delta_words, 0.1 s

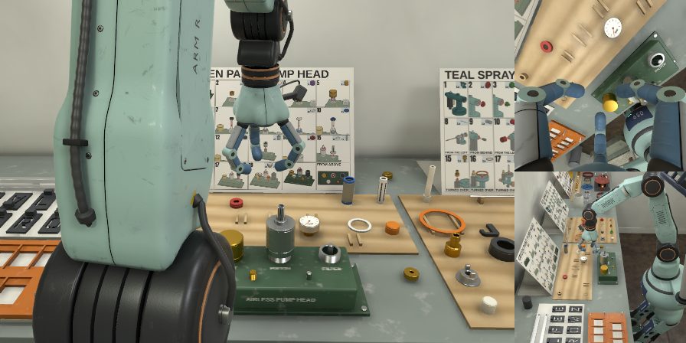R 6 331 672, 1 100 0, 18 0 -98, 49, tips 0 -33 134, 28 16 133, -28 16 133. Base. Camera 501, 0 45 89, 100 0 0

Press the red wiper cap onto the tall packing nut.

R left 14 down 27 away 42 tipaway 1 ccw 3 open 1t500501499i500500500m500501500 B500500500
